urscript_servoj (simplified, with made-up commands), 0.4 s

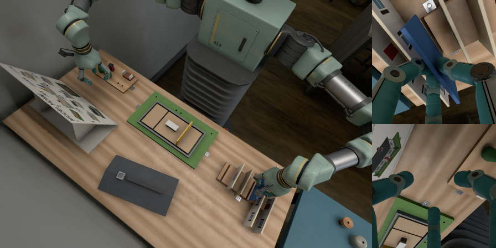R joints 89 68 -90 103 -125 108 0, 454 -410 168, 0 0 -100, -100 1 0, 57, tips 0 -36 146, 31 18 146, -32 18 147. L joints 100 70 -110 108 -118 93 -80, 432 405 134, 1 0 -100, -1 -100 0, 0, tips 0 11 145, 4 -4 145, -6 -4 144. Torso joints 388. Base. Camera 732 151 859, -42 -16 -89, -55 82 11
right: servoj([1.5582, 1.1879, -1.5708, 1.7913, -2.1809, 1.8897, 0.0076])
right: rq_move(153)
right: set_thumb([0.000, -0.036, 0.146])
right: set_index([0.031, 0.018, 0.146])
right: set_middle([-0.032, 0.018, 0.147])
left: servoj([1.7427, 1.2147, -1.9254, 1.8870, -2.0652, 1.6262, -1.4019])
left: rq_move(255)
left: set_thumb([0.000, 0.011, 0.145])
left: set_index([0.004, -0.004, 0.145])
left: set_middle([-0.006, -0.004, 0.144])
set_torso([0.388])
set_base([0.000, 0.000, 0.0000])

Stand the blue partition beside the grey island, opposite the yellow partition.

right: servoj([1.5559, 1.1874, -1.5709, 1.7899, -2.1806, 1.8870, 0.0079])
right: set_thumb([0.000, -0.037, 0.146])
right: set_index([0.032, 0.018, 0.146])
right: set_middle([-0.031, 0.018, 0.147])
left: servoj([1.7889, 1.1191, -1.9135, 2.0006, -2.0545, 1.6711, -1.2203])
left: rq_move(188)
left: set_thumb([0.000, -0.017, 0.124])
left: set_index([-0.029, 0.016, 0.110])
left: set_middle([0.026, 0.015, 0.112])
set_base([0.000, 0.000, -0.0001])
